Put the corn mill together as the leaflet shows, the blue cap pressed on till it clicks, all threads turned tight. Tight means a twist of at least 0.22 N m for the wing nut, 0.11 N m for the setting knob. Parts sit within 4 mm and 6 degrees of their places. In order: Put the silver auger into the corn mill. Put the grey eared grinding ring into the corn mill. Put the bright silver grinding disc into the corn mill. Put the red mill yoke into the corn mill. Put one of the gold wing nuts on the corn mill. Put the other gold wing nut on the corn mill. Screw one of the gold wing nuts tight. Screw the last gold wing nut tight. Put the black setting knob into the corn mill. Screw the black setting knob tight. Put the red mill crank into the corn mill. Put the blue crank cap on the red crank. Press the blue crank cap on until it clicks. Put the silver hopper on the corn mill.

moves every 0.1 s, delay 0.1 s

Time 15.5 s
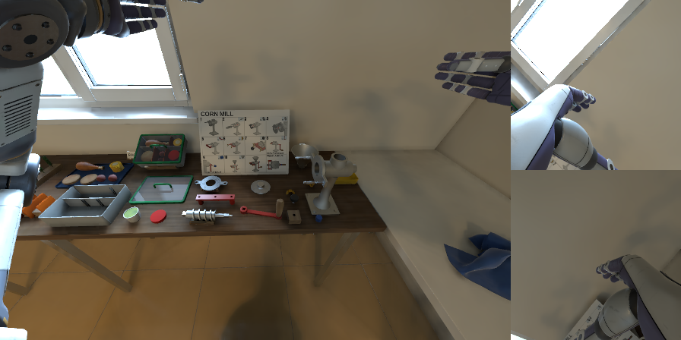C540 R592511338421502562562504579096t515488623i521606624m504606625r487607622l472604602e633587262 L472489341569504572571512431096t515512623i521394624m504394625r487393622l472396602e396546299 E498540

hold
R500497500 L500497500
R500490500e500490500 L500490500e500491500
R500481500e500482500 L500481500e500481500
R500474500e500474500 L500474499e500475500
R500472499e502472500 L500472499e501474500
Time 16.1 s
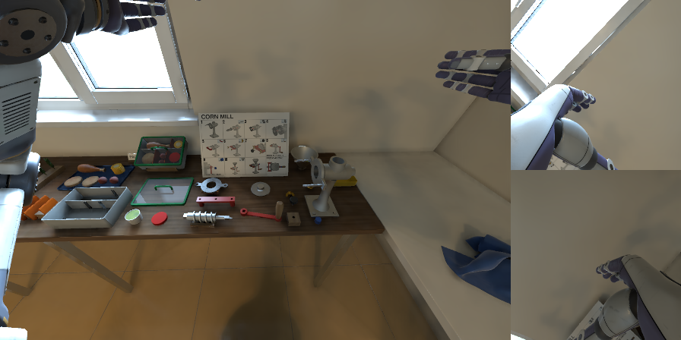C540 R592510338421502562562504579096t515488623i521606624m504606625r487607622l472604602e633586262 L472488341569504572571512431096t515512623i521394624m504394625r487393622l472396602e397545299 E498540

R500474500e502473500 L500474500e501475501
R500478500e500478500 L500478501e500478500
R500484501e497484500 L500484500e498481499
R500492500e497492500 L500491500
hold
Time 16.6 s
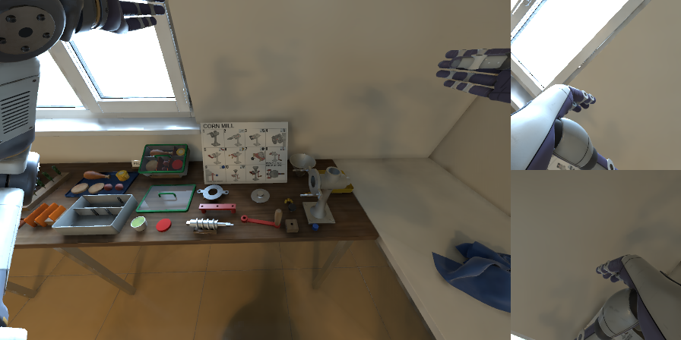C540 R592511338421502562562504579096t515488623i521606624m504606625r487607622l472604602e633586262 L472489341569504572571512431096t515512623i521394624m504394625r487393622l472396602e396545299 E498540

R500500500
hold
hold
hold
L497512499499501504500t500489501i500511501m500512500r500512500l500509504
L495526499497502508500
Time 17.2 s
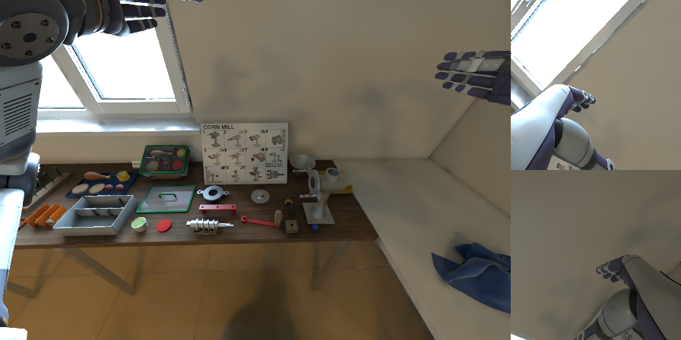C540 R592511338421502562562504579096t515488623i521606624m504606625r487607622l472604602e633586262 L472489341569504572571512431096t515511623i521395624m504394625r487394622l472396603e396546298 E498540

L493542499496504512500t500486500i500513500m500512500r500511500l500506503
L492550499495505514500t500488500i500511500m500512500r500512500l501508503e473524478
L491554499494505516500t500495500i500503500m500502500r500507500e470524473
L491553499494505516500t501479499i500511500m500507499r500507500l500508502e474520472
L492554498494505516500t500494500i500502500m500502500e476519471
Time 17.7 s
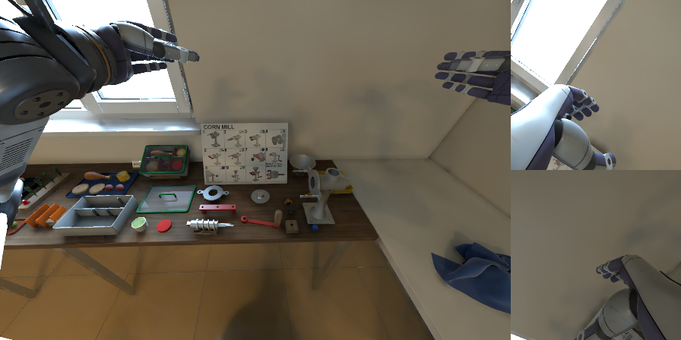C540 R592511338421502562562504579096t515488623i521606624m504606625r487607622l472604602e633587262 L468512340571525566562521425066t515493624i521412626m504411625r488413622l473411609e384557288 E498540

L493555498494505516500t501481498i500510500m500507500e477517470
L493555499494505516500t499507500i500499500m500502500
L492555499494506516500m500501500
L492555499494505516500
L492554499494505516500
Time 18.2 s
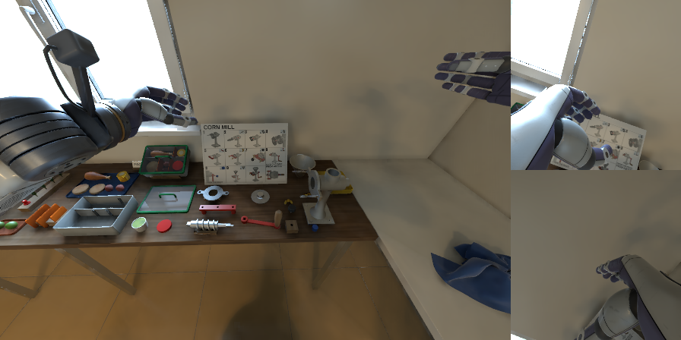C540 R592511338421502562562504579096t515488623i521606624m504606625r487607622l472604602e632587262 L464540339566550556548529417055t515487624i521417626m504417625r488416622l472414609e374565273 E498540

L493554499494505516500
L493554499494505516500
L493555499494505516500e491504481
L493556499494505516500
L493555499494505516500
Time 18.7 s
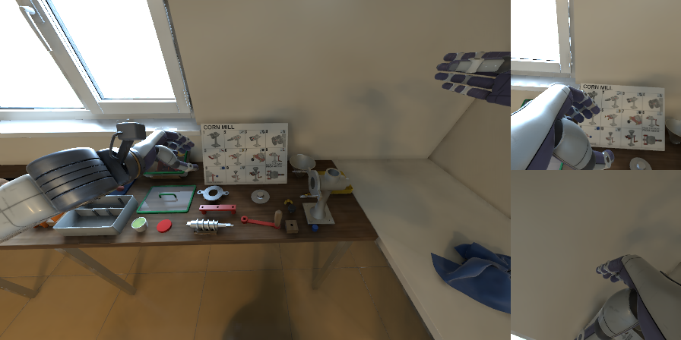C540 R592511338421502562562504579096t515488623i521606624m504606625r487607622l472604602e632587262 L460568338554572545533531411058t515490624i521417626m504417625r488416622l472414609e369569263 E498540

L494554499494505516500
L494555499494505516500
L494555499494505516500
L494555499494505516500
L493555499495505516500e505511502
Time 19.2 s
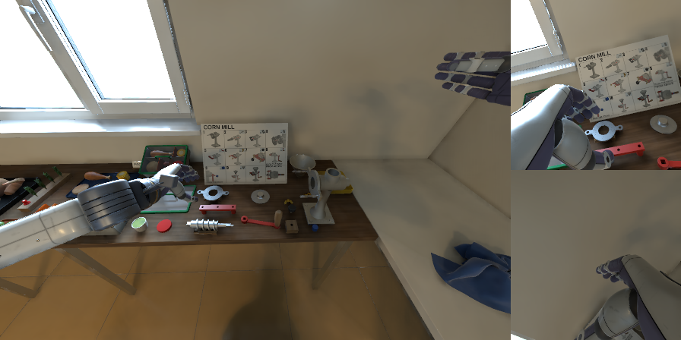C540 R592511338421502562562504579096t515488623i521606624m504606625r487607622l472604602e633587262 L457596337535588532516528406058t515490624i521417626m504417625r488416622l472414609e370574261 E498540

L494555499495505516500e505511504
L494555499494505516500
L494556499494505516500
L494555499494505516500
L495546499496504513500
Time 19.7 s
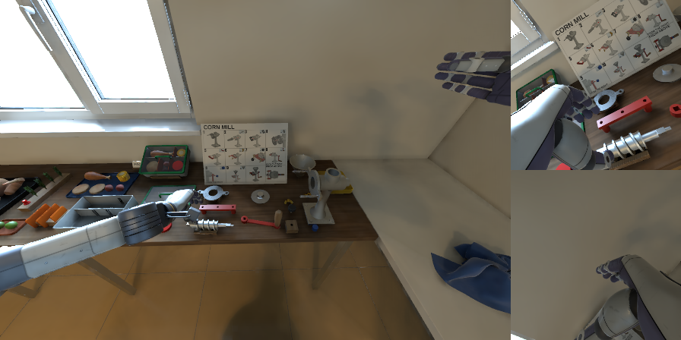C540 R592511338421502562562504579096t515488623i521606624m504606625r487607622l472604602e633586262 L452624336512597521501522402058t515490624i521417626m504417625r488416622l472414609e373582263 E498540

L497533499497503510500
L498518499
hold
hold
hold
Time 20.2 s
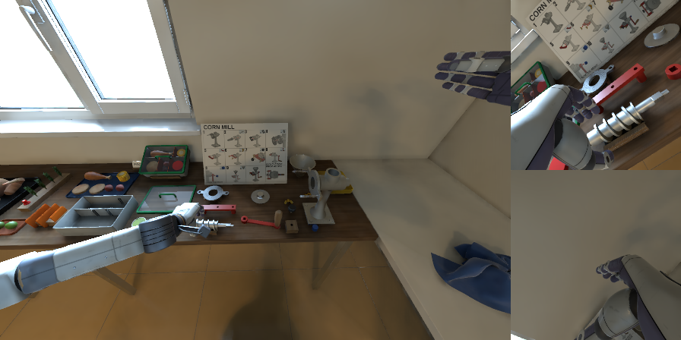C540 R592511338421502562562504579096t515488623i521606624m504606625r487607622l472604602e633586262 L451636336501598518495518402058t515490624i521417626m504417625r488416622l472414609e375585264 E498540

hold
L501503505
L503507510499499500500
L504512513
L503514514e508506510
L502517510e506506506
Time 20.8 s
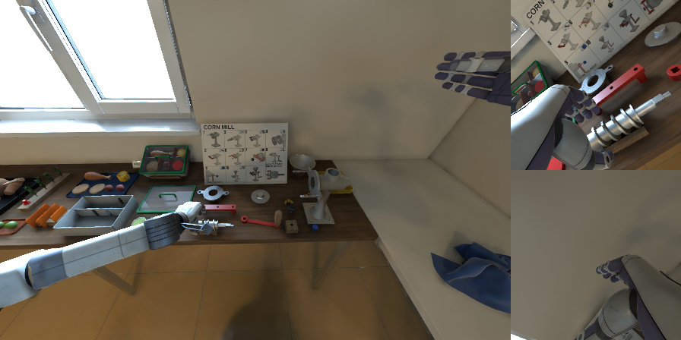C540 R592511338421502562562504579096t515488623i521606624m504606625r487607622l472604602e633586262 L452639340501599517496517401058t515490624i521417626m504417625r488416622l472414609e377588267 E498540

L501517505e505506503
L500515501
L500511500
L500506500
hold
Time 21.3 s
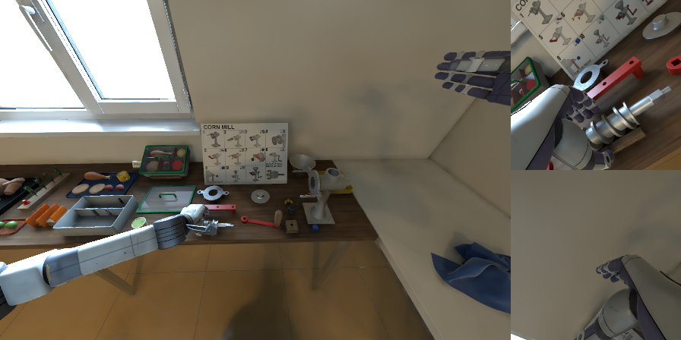C540 R592511338421502562562504579096t515488623i521606624m504606625r487607622l472604602e633586262 L452646342501599517496517402058t515490624i521417626m504417625r488416622l472414609e379590268 E498540

hold
hold
Lt500494500i500505500m500505500r500505500l500505500
hold
Li500505500m500505500r500505500l500505500
Lt500496500i500505500m500505500r500505500l500505500
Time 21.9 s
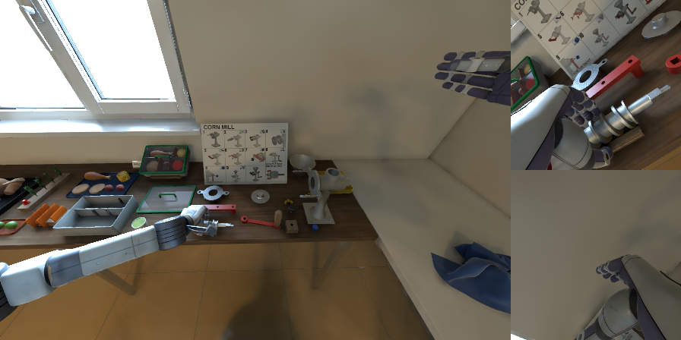C540 R592511338421502562562504579096t515488623i521606624m504606625r487607622l472604602e633586262 L452646342501599517496517402047t515484624i521422626m504421625r488421622l472419609e379590268 E498540

Lt500496500i500505500m500505500r500505500l500505500
Li500506500m500505500r500505500l500505500
Lt500496500i500506500m500505500r500505500l500505500
Li500501500m500505500r500505500l500505500
Lt501493499i500505499m500502499r500506500l500505500
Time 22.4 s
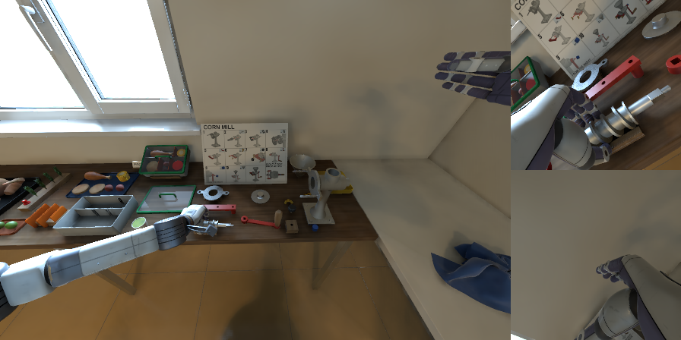C540 R592511338421502562562504579096t515488623i521606624m504606625r487607622l472604602e633586262 L452646342501599517496517402038t515481624i521428626m504428626r488428622l472428609e379590268 E498540

Lt502475494i500514497m500505498r500504499
Lt504459485i499522493m500510496r500506498
Lt505455481i499524492m500511496r500507498
L500497501t505454480i499526491m500513496r501506498l501503500
L500491501
L500482501
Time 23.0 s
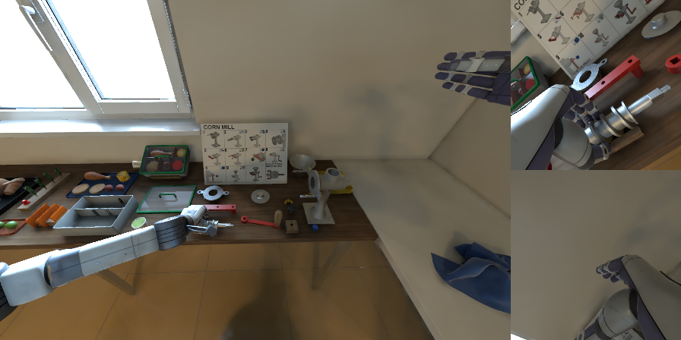C540 R592511338421502562562504579096t515488623i521606624m504606625r487607622l472604602e633586262 L452646341501599516496516401034t515479624i521429625m504429625r488429622l472432609e379590268 E498540

L502473501m501513496
L512469502501499500500
L527467506
L542469510500499500500e528505537
L549471512500499500500e536506542
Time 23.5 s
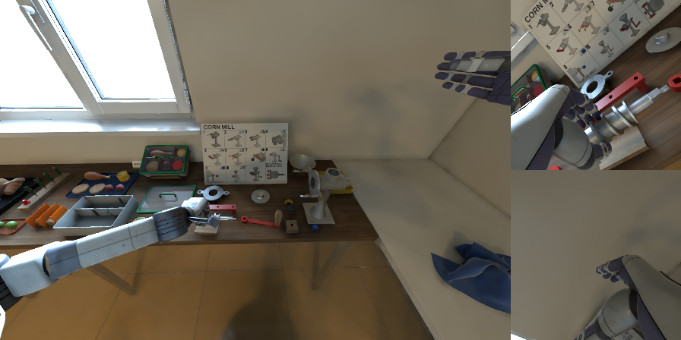C540 R592511338421502562562504579096t515488623i521606624m504606625r487607622l472604602e633586262 L459633343501599517497517402034t516479624i521429625m504429625r488429621l473434609e384589276 E498540

L551473512500498500500e541506543
L551473511e544505540
L550474511e546501538
L551473511501499499500e549497536
L550474512501498499500e549495532
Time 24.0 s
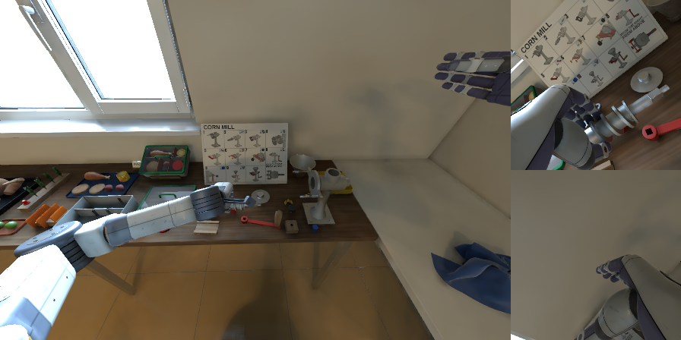C540 R592511338421502562562504578096t515488623i521606624m504606625r487607622l472604602e633587262 L484621349500599517499517401034t516479624i521429625m504429625r488429621l473434609e406591296 E498540

L551473512e551494529
L550474512t503455480r500505499e552490526
L551474511500499500500e553487524
L548476510501498500500e550486519
L545480507e546487514
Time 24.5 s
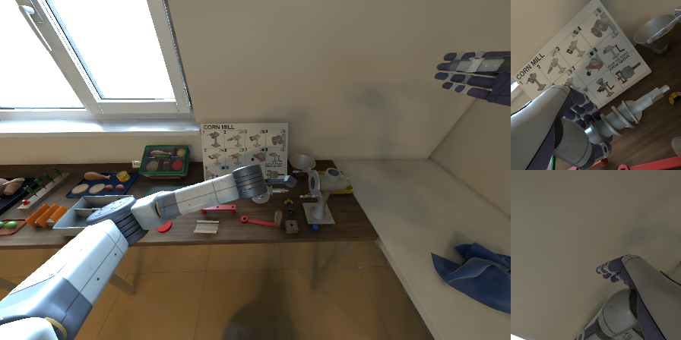C540 R592511338421502562562504578096t515488623i521606624m504606625r487607622l472604602e633586262 L508609355500599517502517401034t516478624i521429625m504429625r487429621l473434609e432586308 E498540

L537487505e537491508
L526493502e525495504
L514497500e514498502
Le505499501
hold
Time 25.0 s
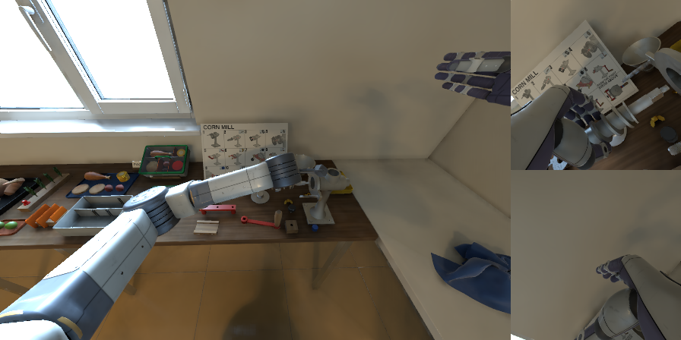C540 R592511338421502562562504579096t515488623i521606624m504606625r487607622l472604602e632586262 L522605357500598518502518402034t516479624i521429625m504429625r487429621l473434609e443583310 E498540

L500498500500500499500t502455480
hold
hold
L504497498500502498500
L508496498501503497500
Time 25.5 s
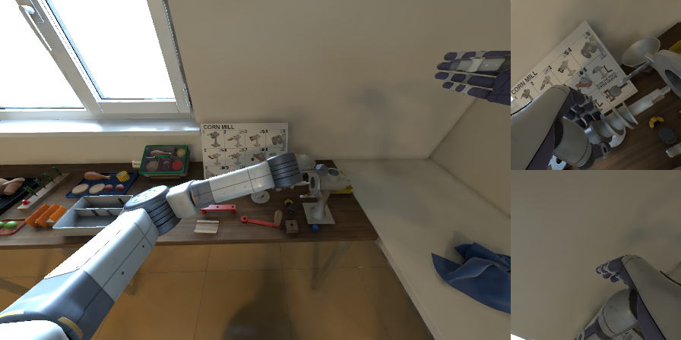C540 R592511338421502562562504579096t515488623i521606624m504606625r487607622l472604602e633586262 L523605357500598518502518402034t515478624i521429625m504429625r487429621l473434609e443583310 E498540

L510496499501503498500
L509497499
L509498500
L510498500
L515498500
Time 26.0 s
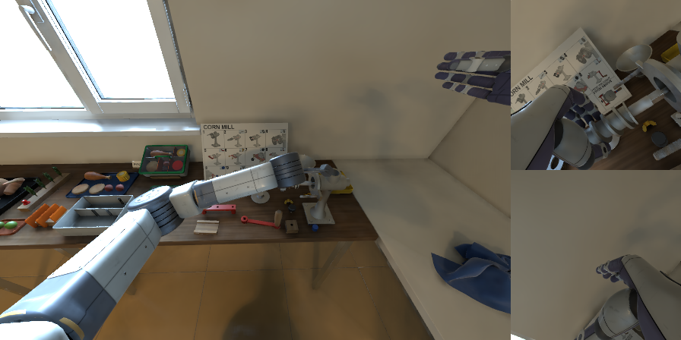C540 R592511338421502562562504579096t515488623i521606624m504606625r487607622l472604602e633586262 L527604357503598519500519402034t514478624i521429625m504429625r487429621l473434609e446583310 E498540

L521498499e519494501
L525498499e521488503
L526498500e520482504
L525498500e519478505
L524497500e519477504
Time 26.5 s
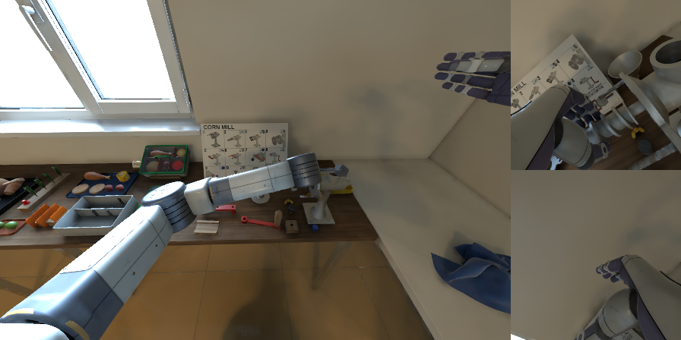C540 R592511338421502562562505579096t515488623i521606624m504606625r487607622l472604602e632587262 L538605357503598518500519402034t514478624i521429625m504429625r487429621l473434609e456577312 E498540

L524498500e520480502
L523497500e521480501
L517498499e514485500
L510497499e508486501
hold
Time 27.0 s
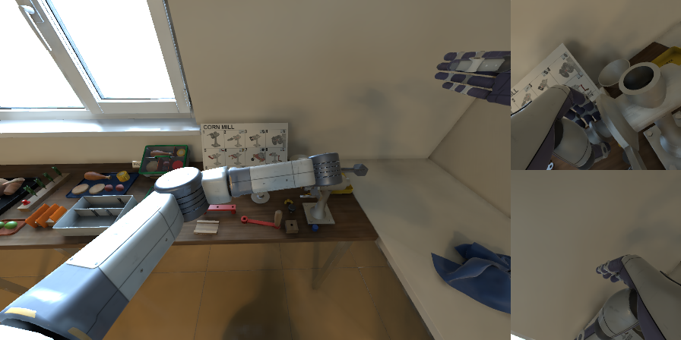C540 R592511338421502562562505579096t515488623i521606624m504606625r487607622l472604602e632587262 L548605358503598518500518402034t514478624i521429625m504429625r487429621l473434609e464569312 E498540

hold
L499498499500500499500
hold
hold
hold
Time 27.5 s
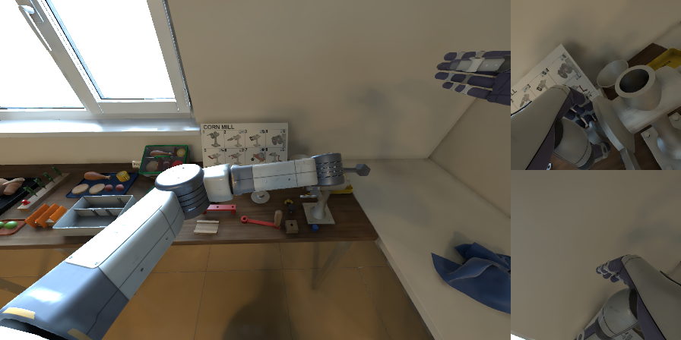C540 R592511338421502562562504579096t515488623i521606624m504606625r487607622l472604602e633586262 L549604358503598518500518402034t514478624i521429625m504429625r487429621l473434609e464568312 E498540

L500497499
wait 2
L500498499t501476493i500514497m500507498r500503500
Lt500501500i500501500m500501500r500501500
Lt500502500i500498500m500498500r500498500l500498500
Lt500503500i500496500m500496500r500496500l500495500
L499500499t500509500i500490500m500490500r500490500l500487500
Lt500507500i500492500m500494500r500494500l500488500
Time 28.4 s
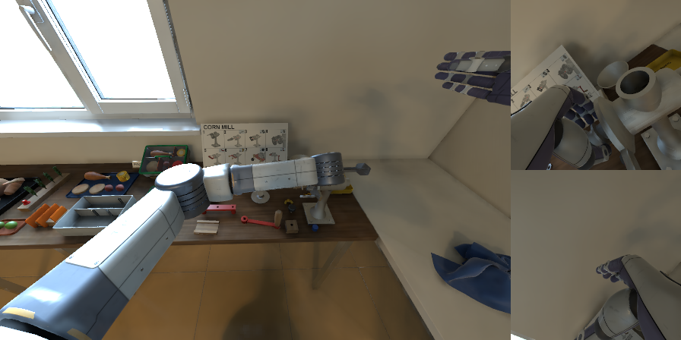C540 R592511338421502562562504579096t515488623i521606624m504606625r487607622l472604602e633586262 L549604358504598519500519402041t515482624i521425626m504425625r487426622l473430609e464568313 E498540

Lt500503500i500498500m500498500l500492500
Lt500499500
L498496500t501498500l500499500e497495501
L495489499e493485503
L489483500500500498500e486476506
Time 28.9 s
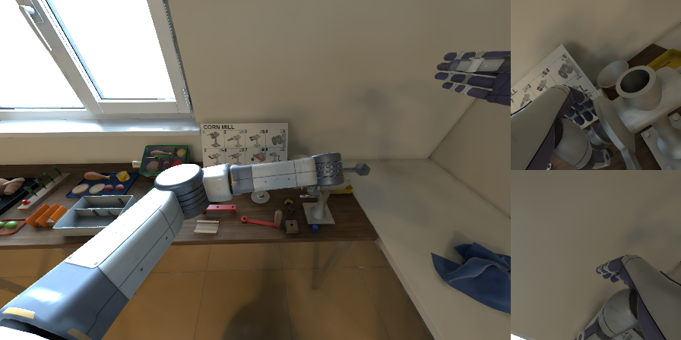C540 R592511338421502562562504579096t515488623i521606624m504606625r487607622l472604602e632587262 L549603358504598519500519402050t515486624i521421626m504421625r487421622l473419609e463566313 E498540

L484481500499501493500t500499500e474480507
L481486500497501488500
L481495501496501484500
L482504501496501482500
L483507501496501481500
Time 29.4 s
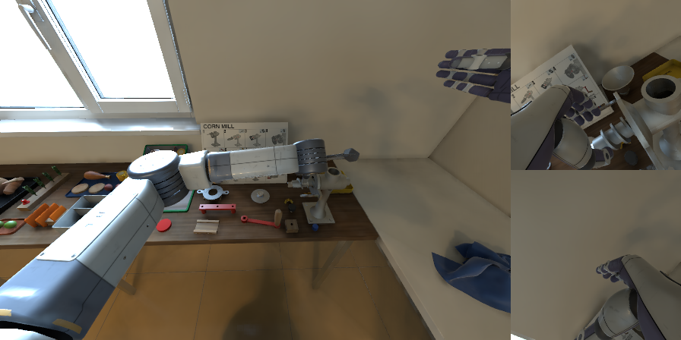C540 R592510338421502562562504579096t515488623i521606624m504606625r487607622l472604602e633585262 L541596358521597515502515401049t515485624i521421626m504421625r487421622l473419609e447564315 E498540

L484507500496501481500
L483506500497501480500
L483506500497501481500e462524488
L483507500496501481500e463523486
L484507501496502481500e466523484
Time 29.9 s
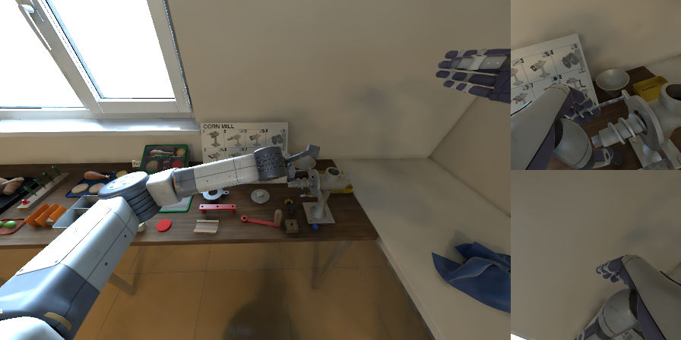C540 R592511338421502562562504579096t515488623i521606624m504606625r487607622l472604602e633586262 L534600357551586509504508400049t515485624i521421626m504421625r487421622l473419609e428577310 E498540

L484508500496502480500e467526482
L484507501497501481500e470524481
L485509500496501481500
L492509500497501485500
L501509500498500491500
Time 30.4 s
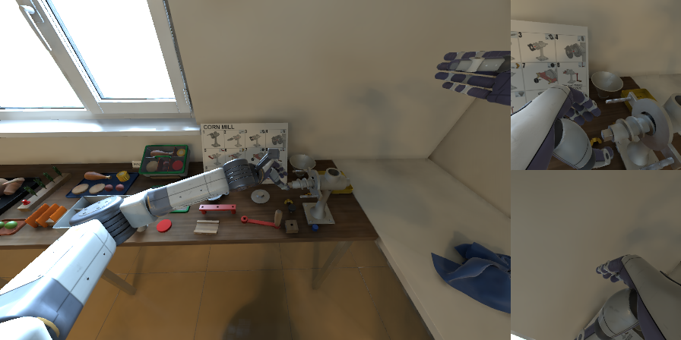C540 R592511338421502562562504579096t515488623i521606624m504606625r487607622l472604602e633586262 L528603357576565503503501400049t515485624i521421626m504421625r487421622l473419609e415589301 E498540

L507508500500500497500
hold
hold
hold
hold
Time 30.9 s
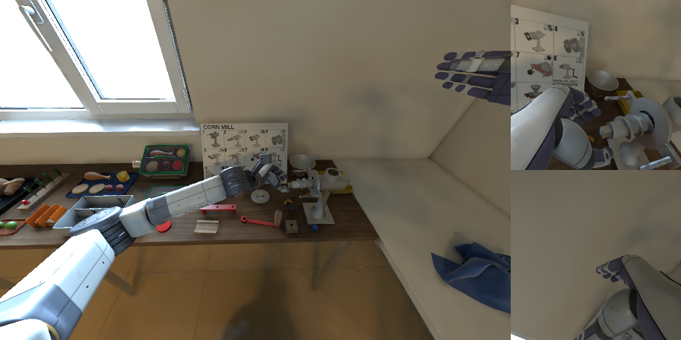C540 R592511338421502562562504579096t515488623i521606624m504606625r487607622l472604602e632586262 L529605357579561502503500400049t515485624i521421626m504421625r487421622l473419609e416591301 E498540

hold
L501500501
hold
L501501501
hold
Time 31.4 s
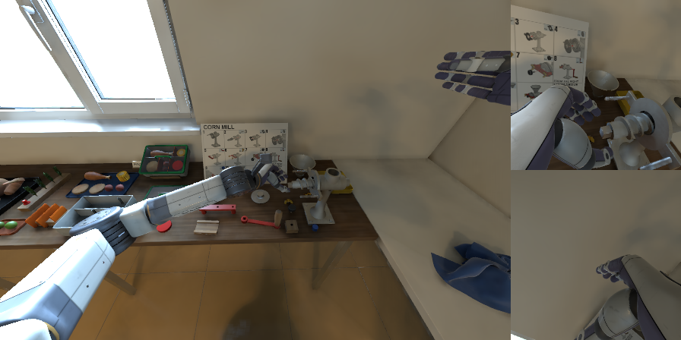C540 R592511338421502562562504579096t515488623i521606624m504606625r487607622l472604602e632586262 L529605357579562502503500400049t515485624i521421626m504421625r487421622l473419609e416591301 E498540

hold
hold
L503502501497500500500t500495500i500506500m500505500r500505500l500504500
L506505501494501499500
L508507501493501499500t500495500i500507500m500505500r500505500l500504500
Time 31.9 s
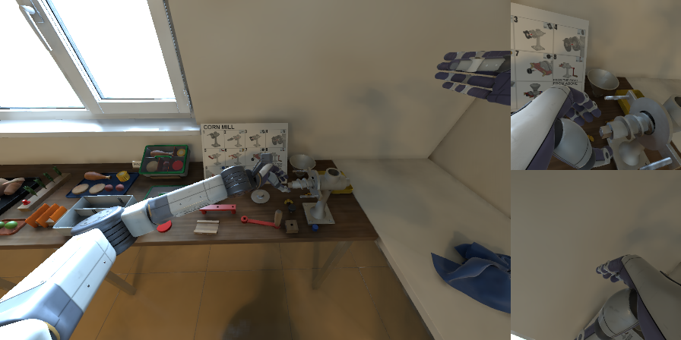C540 R592511338421502562562504579096t515488623i521606624m504606625r487607622l472604602e633586262 L531606358579561500502497400041t515482624i521426626m504425625r487424622l473422609e417591302 E498540

L508507501493501500500t500496500m500504500r500505500l500504500
L505504501t500496500m500503500l500504500
L502501500498500500500t500495499i500504499
Lt500498500i500500499
Li500499500
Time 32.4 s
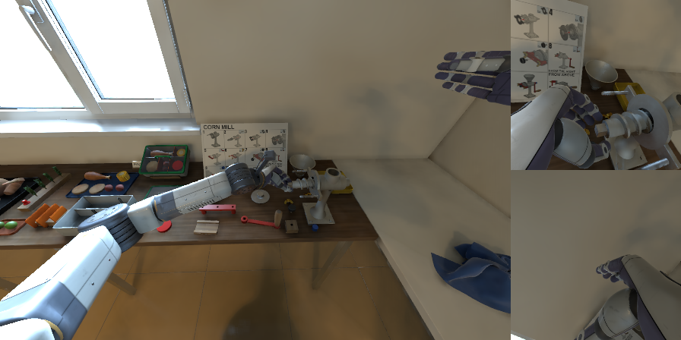C540 R592511338421502562562504579096t515488623i521606624m504606625r487607622l472604602e633586262 L533608358579561495501490401031t515476624i521431625m504429625r487429622l473427609e420591303 E498540

hold
Lt500490500i500511500m500512500r500512500l500511500
Lt500488500i500512500
Lt500495499i500503499m500501499r500506500l500507500
Lt500497498i500500498m500497499
Lt500491497i500506498m500502499r500503500l500504500
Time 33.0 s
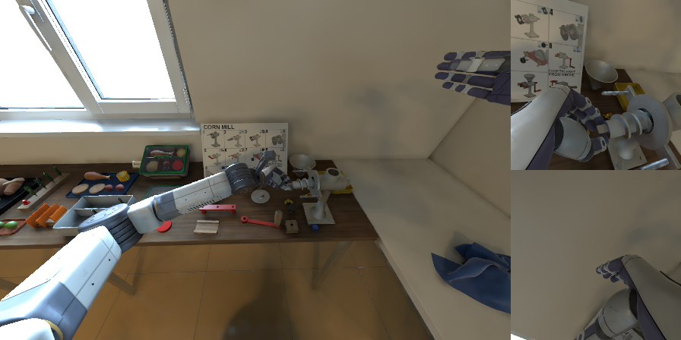C540 R592511338421502562562504579096t515488623i521606624m504606625r487607622l472604602e633586262 L533608358579561495502490401016t515468624i521437625m504437625r487439622l472437610e420591303 E498540

Lt500490498r500502500l500503500
L501499500501500501500i500507499r500505500l500504500
L502497500503500504500t501491498i500508498m500502500
L504494500506500507500t501490497
L506492499507500508500t501490496i499510497m500502499
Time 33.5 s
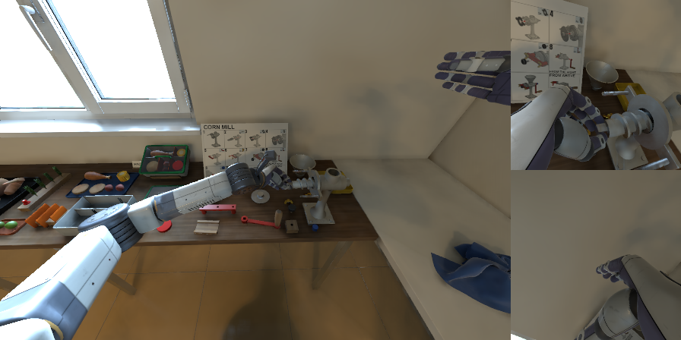C540 R592511338421502562562504579096t515488623i521606624m504606625r487607622l472604602e633586262 L533608358577564497502492400009t516464623i521438625m504440625r487444622l472442610e421589304 E498540

L508493499506500507500t501489496i499511497m500503499l500501500
L509496499t501488496i499512496
L511498500i500513496m501504499
L512500500500500500500t501486496e510497504
L513500500t501485495i500514496
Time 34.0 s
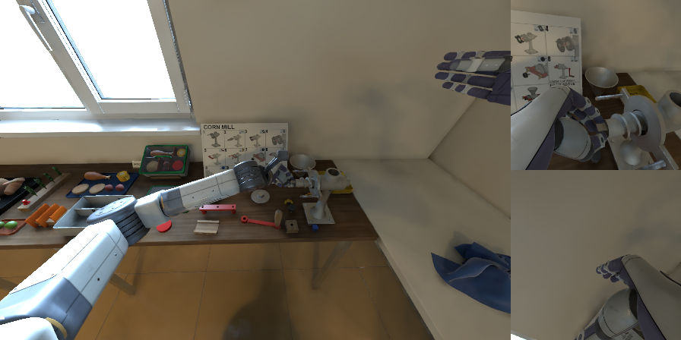C540 R592511338421502562562504579096t515488623i521606624m504606625r487607622l472604602e633586262 L537605358572569502503499400008t516463623i521438626m504441625r487445622l472443610e426587306 E498540

L513500499t501483493i499514495m500504498r500501500l500501500
L513500499t501482493i499516495m500505498
L512500500i499515495
L513500501t501484494i500514495m500504499
L514501501t501486495i500513495m500503499
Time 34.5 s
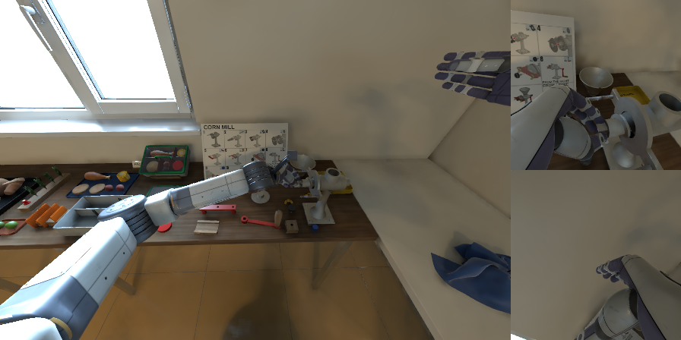C540 R592511338421502562562504579096t515488623i521606624m504606625r487607622l472604602e633586262 L542606358572570502503499400008t516463623i521438626m504441625r487445622l472444610e431587307 E498540

L515501500t501488496i500512496
L515501500t500489496i499511496m500502499
L512501500t500489497i499510497
L509501500t500490497m500501500
L506501501i500510497
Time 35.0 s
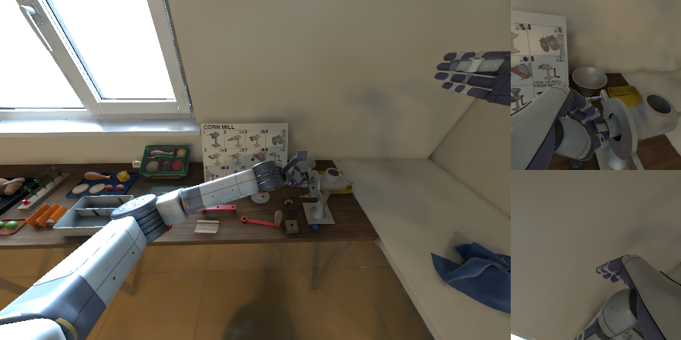C540 R592511338421502562562504579096t515488623i521606624m504606625r487607622l472604602e633587262 L548606358572570502503499400008t516464624i520439626m504442625r487445622l472444610e436588308 E498540

Lt500490497
Lt500491497i500509497
Lt500492497
Lt500492498
L501501500t500494498i500506498m501500500
Lt500498500i500502500m500499500
Lt500501500i500499500r500499500l500499500
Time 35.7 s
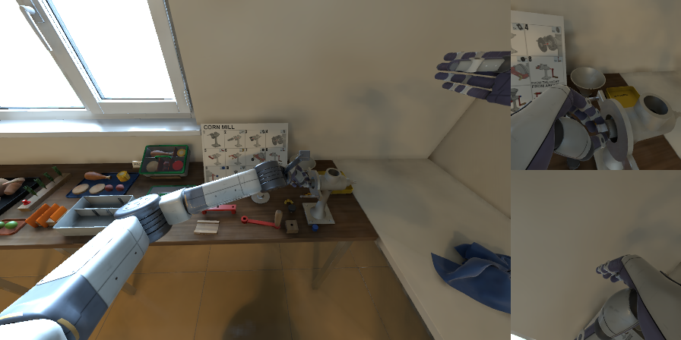C540 R592511338421502562562504579096t515488623i521606624m504606625r487607622l472604602e633587262 L549606358572570502503499400010t515465624i521439626m504441625r487445622l472444610e437588308 E498540

Lt500503500i500496500m499497500r500496500l500496500
Lt500505500i500494500m500495500r500494500l500494500
Lt500508500i500492500m500493500r500491499l499488500
Lt500506500i500493500r500490500l500490500
Li500498499
L499499500
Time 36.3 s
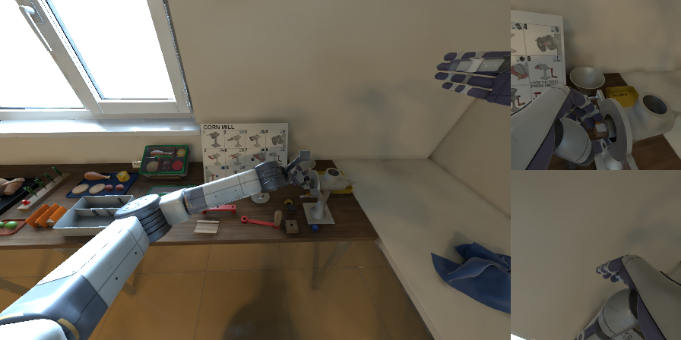C540 R592511338421502562562504579096t515488623i521606624m504606625r487607622l472604602e632587262 L549606358572569502503499400026t515473624i521431626m504433625r487434622l472431610e437588308 E498540

L493493500i500502500l501500500
L488486500e488490502
L484481500
L485482500
L490488500
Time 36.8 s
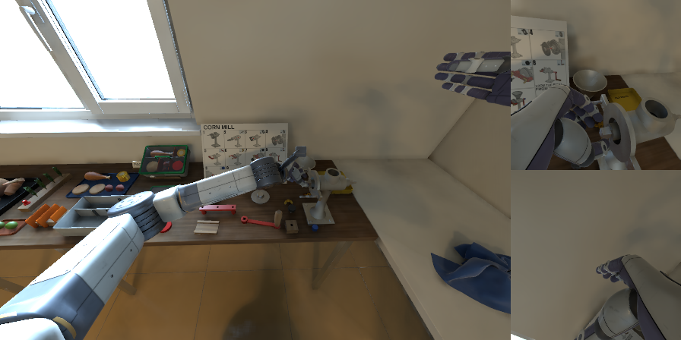C540 R592511338421502562562504579096t515488623i521606624m504606625r487607622l472604602e632587262 L545601358572569502503500400026t515474624i521433625m504433625r487432622l473430610e432585309 E498540

hold
L500499500
hold
hold
Lt500501500i501498500m500499500
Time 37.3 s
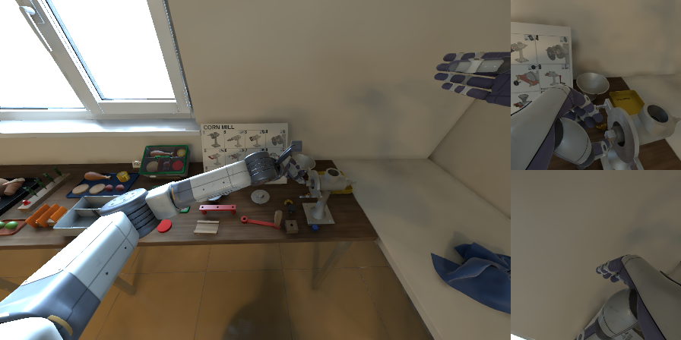C540 R592511338421502562562504579096t515488623i521606624m504606625r487607622l472604602e632587262 L543598358572569502503499400026t515474624i521433625m504433625r487432622l473430610e431584309 E498540

Lt499509502i501489502m501493501r501505497l500501499
Lt499522502i502475502m501481503r501519485l503513495
Lt500532500i502472500m502470502r502529464l506526480
Lt501528497i502476497m502470499r502520455l506527463
Li501486496r501506464l502515460
Lm501491498r501500485l501503474
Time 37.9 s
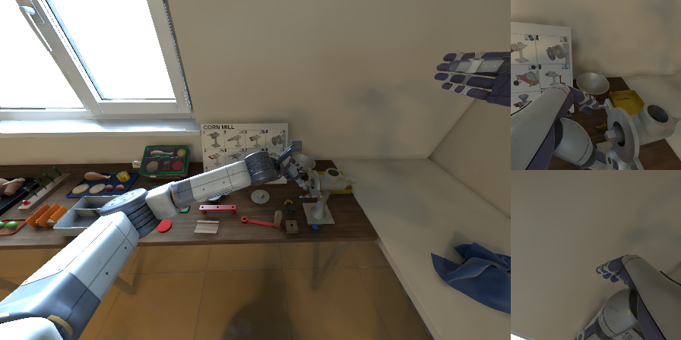C540 R592511338421502562562504579096t515488623i521606624m504606625r487607622l472604602e632587262 L543599358572569502503499400095t515508624i524398625m506399627r490461577l478461578e431584309 E498540

Lr500499495
Lr500500498l500499497
L494503502500500502500l500500498
L483508505500501505500r500500498
L470514509500501508500
